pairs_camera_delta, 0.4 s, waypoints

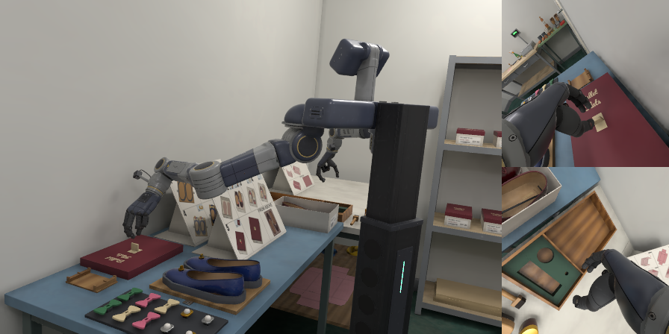R 403 53 2148, 39 90 21, -87 28 41, 58, tips 15 10 124, 24 84 126, 7 83 125, -10 41 66, -22 39 59. L -382 216 1386, -16 98 16, 42 -8 90, 20, tips 15 -29 125, 23 -64 125, 6 -64 126, -10 -40 66, -21 -39 60. Base. Camera 553, 6 -98 -16

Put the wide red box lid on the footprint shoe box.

R: position x=+0 y=+0 z=+0 grip=-1 thumb thumb_x=+0 thumb_y=+0 thumb_z=+0 index index_x=+0 index_y=+1 index_z=+0 middle middle_x=+0 middle_y=+0 middle_z=+0 ring ring_x=+0 ring_y=+0 ring_z=+0 little little_x=+0 little_y=+0 little_z=+0 | L: position x=-1 y=+43 z=+9 rotation rx=+0.1 ry=+0.5 rz=+0.1 grip=-1 thumb thumb_x=+0 thumb_y=+0 thumb_z=+0 index index_x=+0 index_y=+0 index_z=+1 ring ring_x=+0 ring_y=+0 ring_z=+0 little little_x=+0 little_y=+0 little_z=+0 | base forward=+0 left=+0 turn_left=+0.0
